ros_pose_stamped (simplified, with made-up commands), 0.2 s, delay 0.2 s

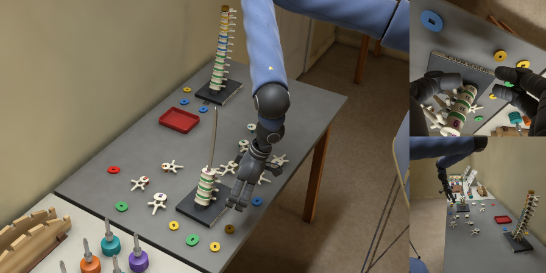R 620 6 91, 31 4 -95, 10 99 7, 45, tips 0 -34 158, 15 33 160, -15 33 160. Base. Camera 597 1093 1183, 8 -78 -62, -99 -11 0
pose: {position: {x: 0.6203, y: 0.0056, z: 0.0914}, orientation: {x: 0.056, y: 0.986, z: 0.028, w: 0.156}}
gripper: {position: 0.0453}
thumb: {thumb_x: 0.0000, thumb_y: -0.0345, thumb_z: 0.1584}
index: {index_x: 0.0152, index_y: 0.0332, index_z: 0.1603}
middle: {middle_x: -0.0152, middle_y: 0.0333, middle_z: 0.1604}
base: {forward: 0.0000, left: 0.0000, turn_left: 0.000}

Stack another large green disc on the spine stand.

pose: {position: {x: 0.6713, y: 0.0603, z: 0.0716}, orientation: {x: 0.282, y: 0.952, z: -0.006, w: 0.115}}
gripper: {position: 0.0452}
thumb: {thumb_x: 0.0000, thumb_y: -0.0343, thumb_z: 0.1592}
index: {index_x: 0.0152, index_y: 0.0334, index_z: 0.1603}
middle: {middle_x: -0.0152, middle_y: 0.0326, middle_z: 0.1603}
base: {forward: 0.0000, left: 0.0001, turn_left: 0.000}
